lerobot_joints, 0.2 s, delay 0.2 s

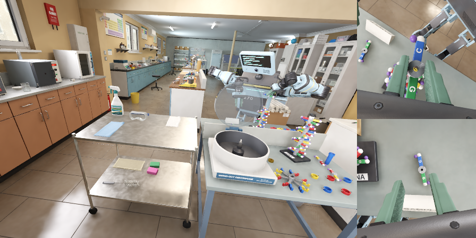R joints 152 35 -111 122 -86 59 47, 469 -78 216, 29 24 -93, 63 -78 -1, 36. L joints 137 45 -83 99 -35 92 -68, 410 135 351, -45 -50 -74, -75 66 1, 23. Torso joints 346. Base. Camera 1895 136 618, -79 -47 -40, -54 84 6
{"right_j1.pos": 151.8, "right_j2.pos": 34.9, "right_j3.pos": -110.5, "right_j4.pos": 122.0, "right_j5.pos": -86.1, "right_j6.pos": 59.5, "right_j7.pos": 47.5, "right_grip.pos": 33, "left_j1.pos": 137.3, "left_j2.pos": 45.3, "left_j3.pos": -82.8, "left_j4.pos": 99.2, "left_j5.pos": -34.7, "left_j6.pos": 92.5, "left_j7.pos": -67.8, "left_grip.pos": 21, "t1.pos": 345.9, "forward.pos": 0.0, "left.pos": 0.0, "turn_left.pos": 0.0}

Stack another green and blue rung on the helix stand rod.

{"right_j1.pos": 151.7, "right_j2.pos": 34.9, "right_j3.pos": -110.6, "right_j4.pos": 122.1, "right_j5.pos": -86.2, "right_j6.pos": 59.4, "right_j7.pos": 47.5, "right_grip.pos": 33, "left_j1.pos": 137.4, "left_j2.pos": 45.3, "left_j3.pos": -84.7, "left_j4.pos": 99.5, "left_j5.pos": -35.0, "left_j6.pos": 91.0, "left_j7.pos": -69.1, "left_grip.pos": 0, "t1.pos": 346.8, "forward.pos": -0.1, "left.pos": -0.1, "turn_left.pos": 0.0}
